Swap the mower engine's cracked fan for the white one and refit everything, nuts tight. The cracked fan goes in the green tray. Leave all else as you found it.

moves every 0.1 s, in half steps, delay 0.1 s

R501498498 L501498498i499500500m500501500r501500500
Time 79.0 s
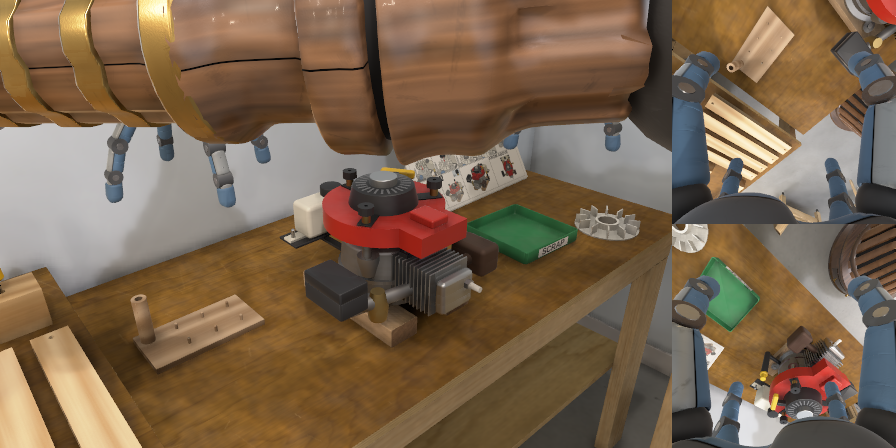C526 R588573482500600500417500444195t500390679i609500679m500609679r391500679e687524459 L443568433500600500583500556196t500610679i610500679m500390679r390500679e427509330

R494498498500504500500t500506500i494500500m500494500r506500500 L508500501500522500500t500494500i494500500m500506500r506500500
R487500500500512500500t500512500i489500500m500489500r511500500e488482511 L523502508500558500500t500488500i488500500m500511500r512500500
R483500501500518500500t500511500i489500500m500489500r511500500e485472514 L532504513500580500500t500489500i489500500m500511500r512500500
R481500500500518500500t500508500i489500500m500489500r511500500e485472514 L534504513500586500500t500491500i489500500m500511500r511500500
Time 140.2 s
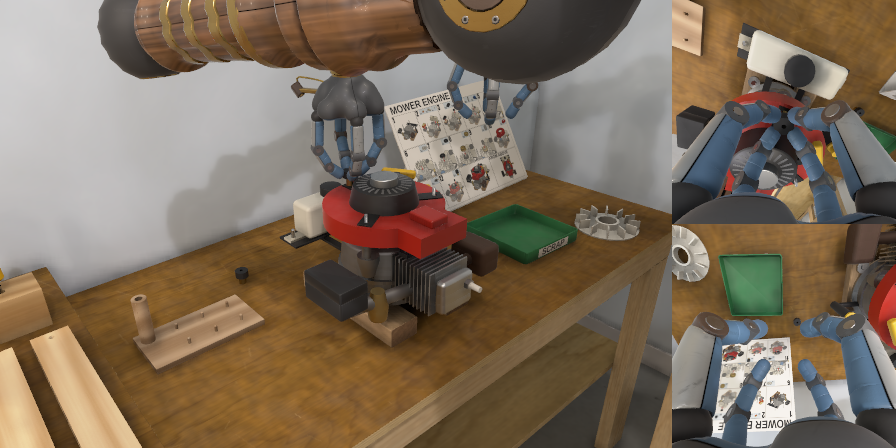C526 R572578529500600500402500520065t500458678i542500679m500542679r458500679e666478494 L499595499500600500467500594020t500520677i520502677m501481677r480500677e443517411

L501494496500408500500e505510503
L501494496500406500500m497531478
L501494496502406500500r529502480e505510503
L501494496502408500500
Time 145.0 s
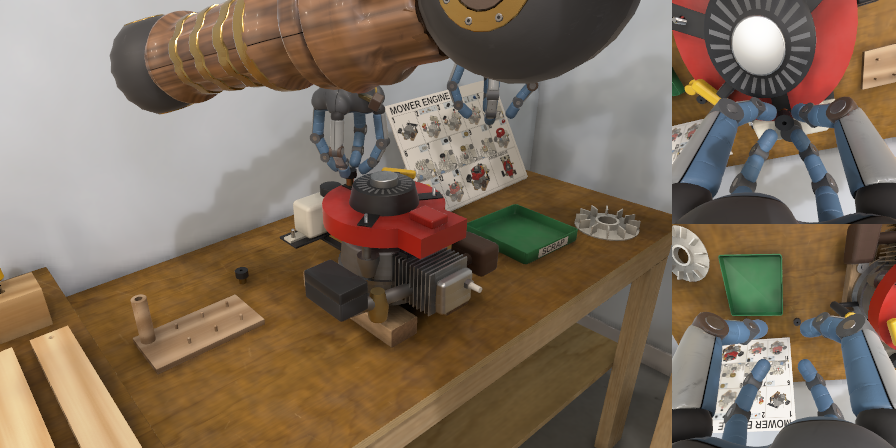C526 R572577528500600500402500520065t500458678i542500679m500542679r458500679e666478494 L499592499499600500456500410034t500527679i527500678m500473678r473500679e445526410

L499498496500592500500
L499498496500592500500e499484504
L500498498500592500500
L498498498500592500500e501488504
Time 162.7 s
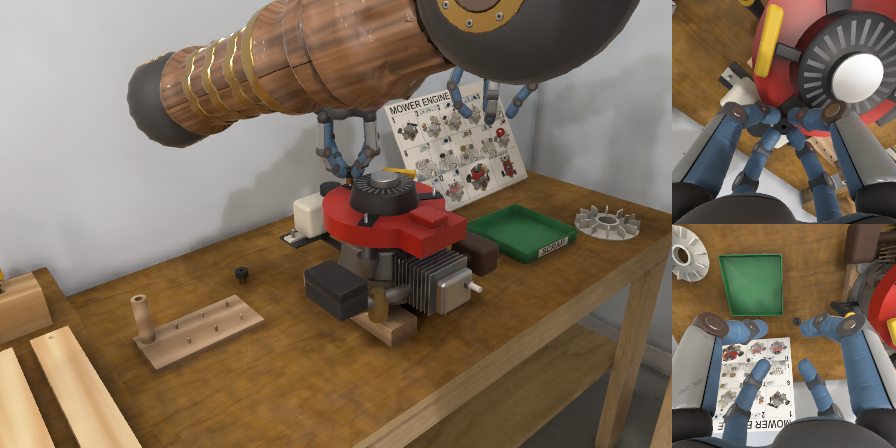C526 R572577529500600500402500520065t500458678i542500679m500542679r458500679e666478494 L499594499500600499573499431020t500520677i520500677m501481676r481499677e448537409

L500494498500408500500e514522503
L500498498500408500500
L500500498500408500500e516524501
L501500496500408500500
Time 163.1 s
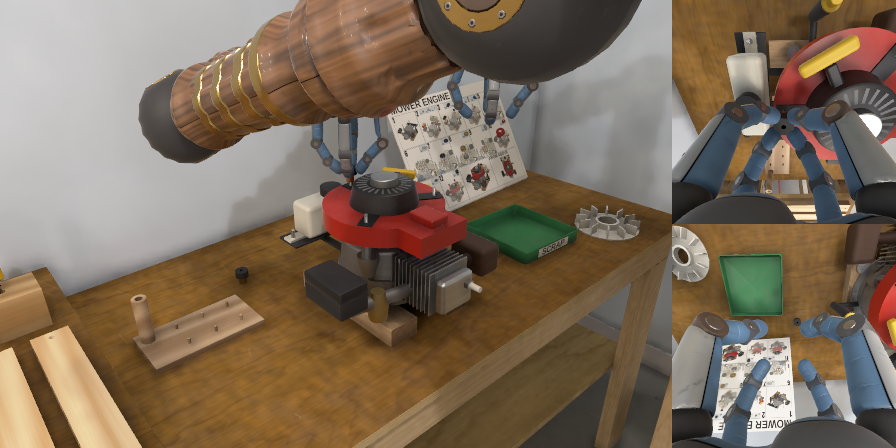C526 R572577528500600500402500520065t500458678i542500679m500542679r458500679e666478494 L499594499500600500600500495020t500520677i520500677m500481676r481500677e451543409

L501500496500414500500e516522501
L501496496500446500500
L500494498
L498494498
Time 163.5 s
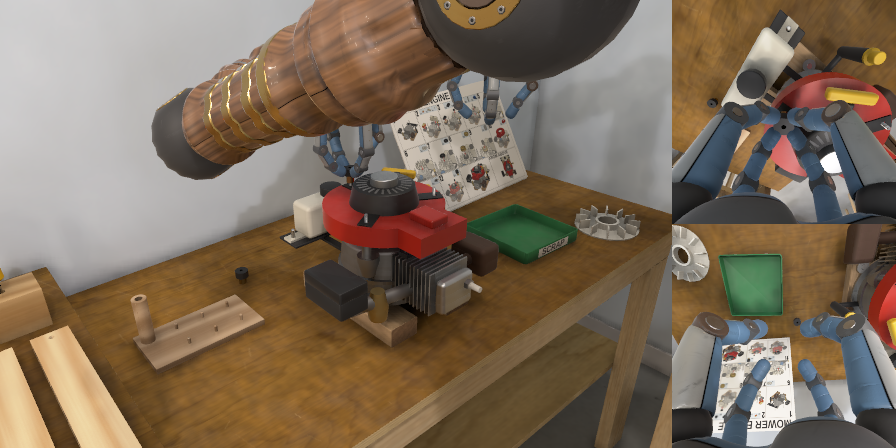C526 R572577529500600500402500520065t500458678i542500679m500542679r458500679e666478494 L499594499500600499586500552020t500520677i520500677m500481676r481500677e453547409

L498492498t500482489i473497483m499524485r524505485
Lt500485491i477497486m499520488r520506488
hold
L501498496
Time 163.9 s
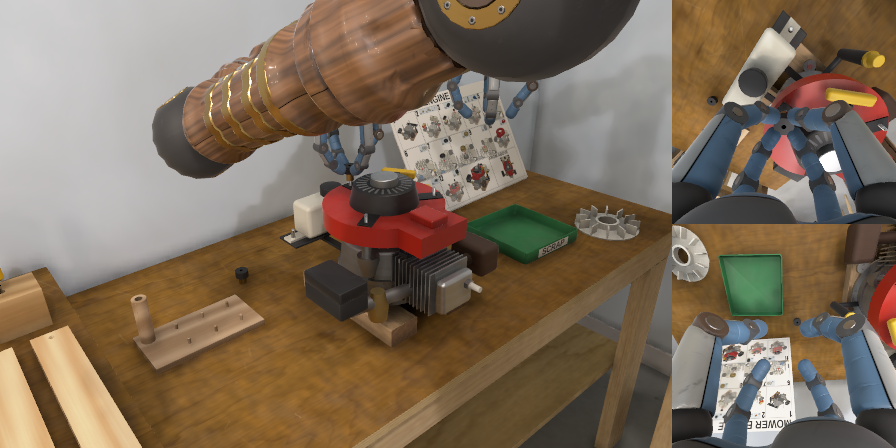C526 R572577528500600500402500520065t500458678i542500679m500542679r458500679e666478494 L499593499500600499585500552020t500520677i520500677m500480677r481500677e453547409

hold
hold
hold
L500476498i477498486r521504487
L498452498e487460512
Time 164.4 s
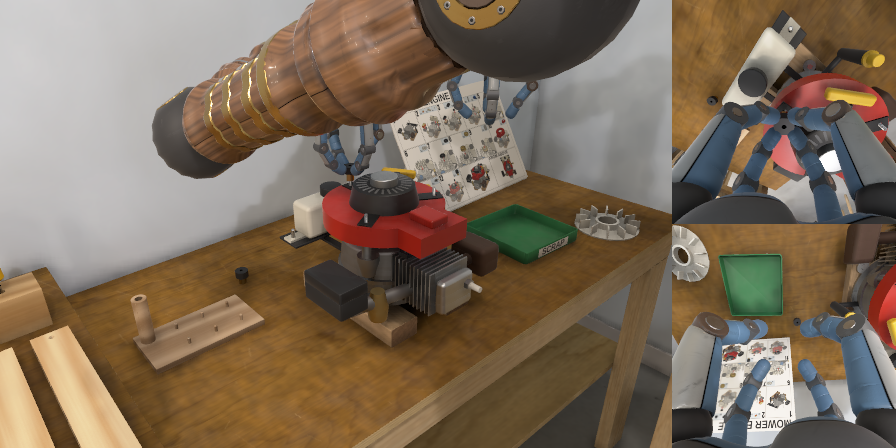C526 R572577528500600500402500520065t500458678i542500679m500542679r458500679e666478494 L499593499500600499585500552021t500520677i520500677m499481677r480501677e453547409

L499430496t500482489i474498483m500524485r525504484e470418514
L495418495500502500500t500483490i475498485m500522487r523504486e467404511
L475420492500514500500t500480488i472498482m500525484r526504483e463402500
L448434487500532500500t500478486i469499479m500528481r530503480e454402484
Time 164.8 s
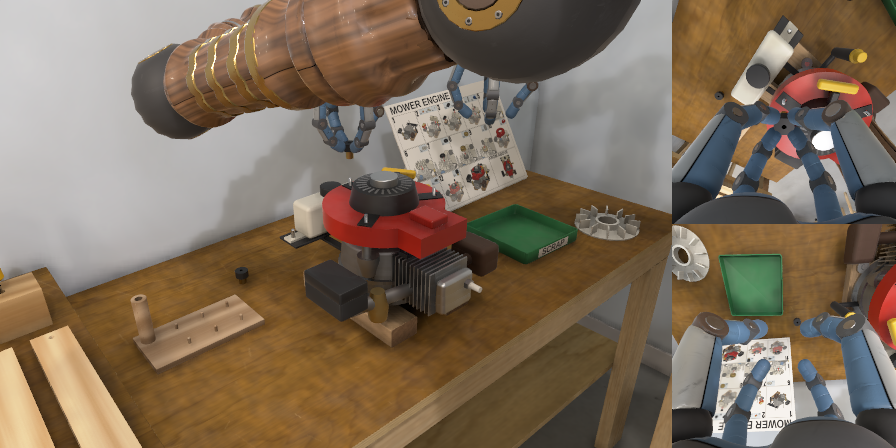C526 R572577529500600500402500520065t500458678i542500679m500542679r458500679e666478494 L499579499500600500586500551020t500520677i520500677m499481677r480501677e448532411

L418464480500552498500t500477485i467499477m500530480r531503479e445414461
L397500475498566498500e446436449
L393534476498572498500e456480447
L402558479500572498500e469518454
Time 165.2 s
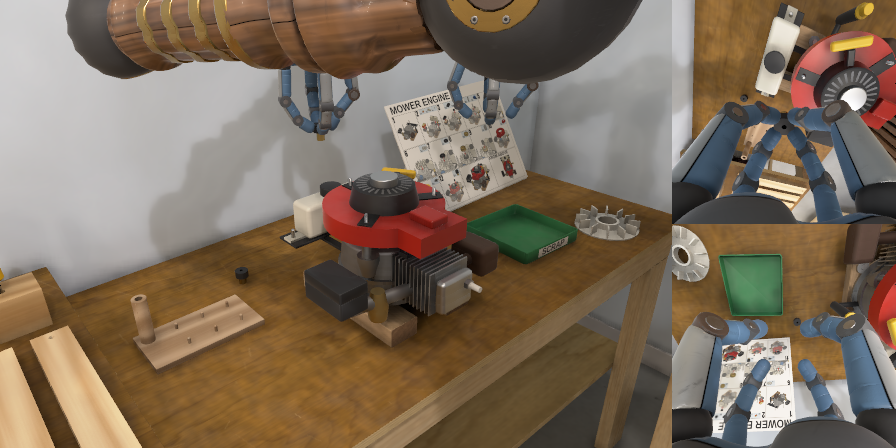C526 R572577528500600500402500520065t500458678i542500679m500542679r458500679e666478494 L483572496500600500599501517020t500520677i520500677m500481676r480501677e436513403

L414574479500572500500e476530458
L420580481500572500500e483534466
L424578481502570500500e488546469
L425576479502568502500e492546472
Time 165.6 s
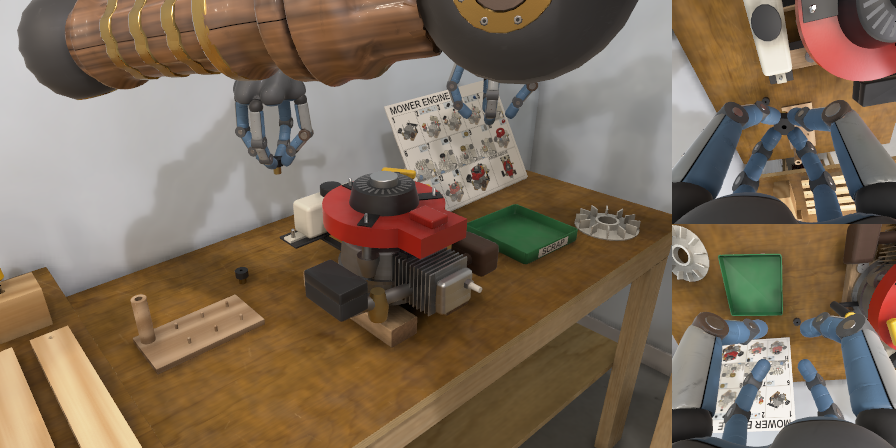C526 R572577528500600500402500520065t500458678i542500679m500542679r458500679e666478494 L463587492501600499593499462020t500520677i520500677m500481676r480501677e430518393

L422576481502568502500e493536474
R497498495 L422580481500570500500e496528481
R483498484 L422580481500572500500e498526483
R464498468 L422580481502572500500e500528484
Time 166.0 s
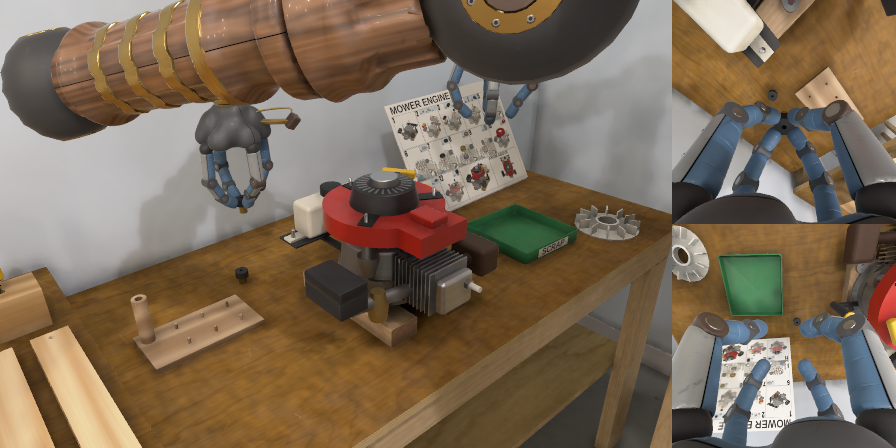C526 R571577528500600500402500520065t500458678i542500679m500542679r458500679e666478494 L445605488500600499560499420020t500520677i520500677m500481676r480501677e427527386

R440498448 L420578481502570502500e503528488
R423498432e435498518 L422578481502568502500e505524495
R414498424e424500518 L438572484502558500500m501529480
R412498423e420504517 L454560488502544500500
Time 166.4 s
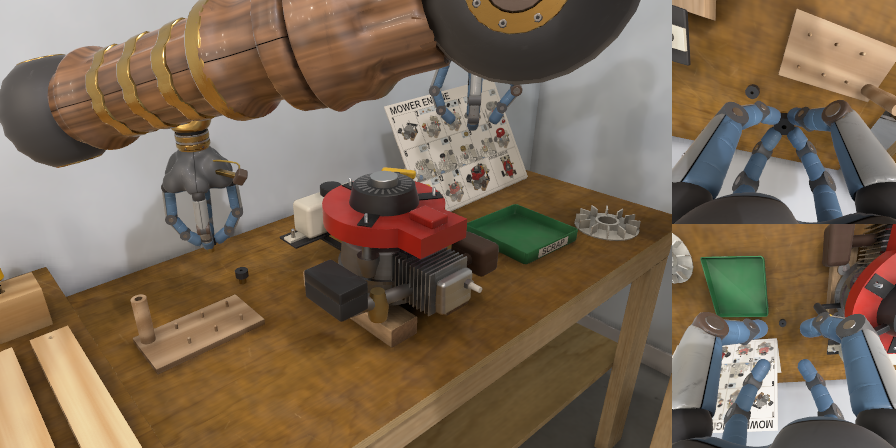C526 R559577518500600500402500520065t500458678i542500679m500542679r458500679e657477497 L428624485500600499511499401020t500520677i520500677m500481676r480501677e427532382

R411498421e417504515 L471546492502528502500
R413498422500500502500e413506512 L487536495502516502500
R414498424e410510509 L495530497500508502500
R414498424e409510505 L498530500500504502500t500481489i473499483m501523486r525504484
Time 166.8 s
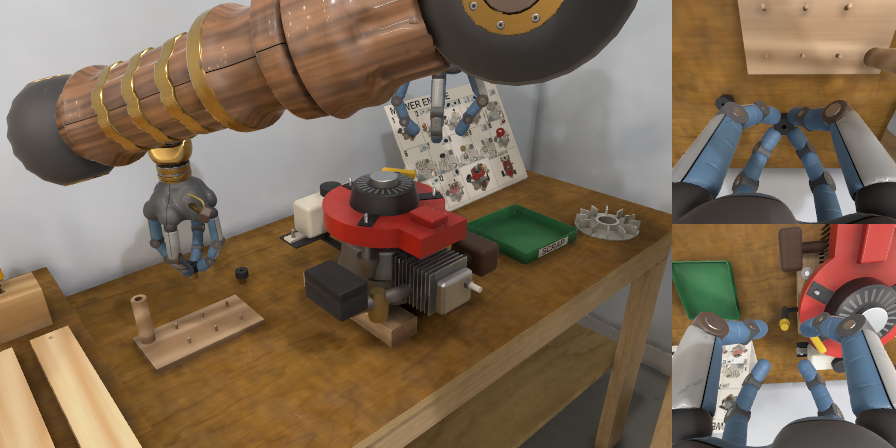C526 R539577501501600500402501520065t500458678i542500679m500542679r458500679e639476500 L420636483500600500486500401020t500520677i520500677m500481676r481500677e428537382

R416498426e408510500 L500532500t500484490i477499486m501519489r521504487
R421498431e411512497 L500534498
R439498444e429510495 L500530498
R460500460 L504528499
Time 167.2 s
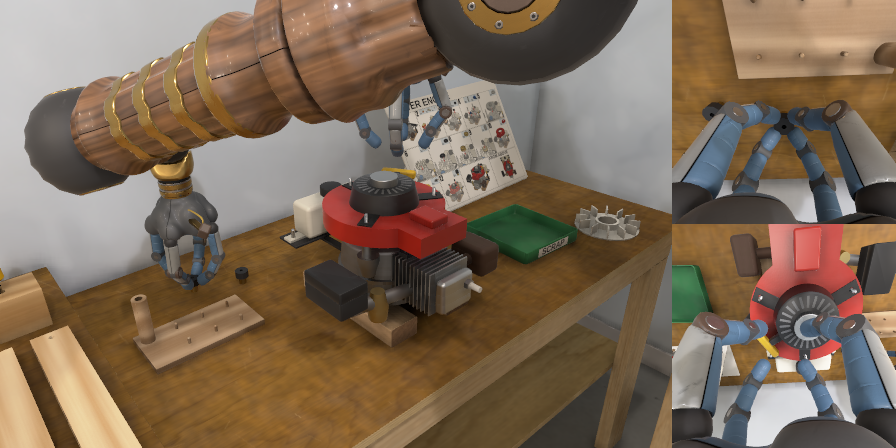C526 R520577486501600500402501521065t500458678i542500679m500542679r458500679e619477500 L419643483500600499484499401020t500520677i520500677m500481676r480501677e431540384

R482498480 L505516497
R497498493
Lt500482490i475499485m501521488r523504486
Lt500483490i477499486m501519489r521505487
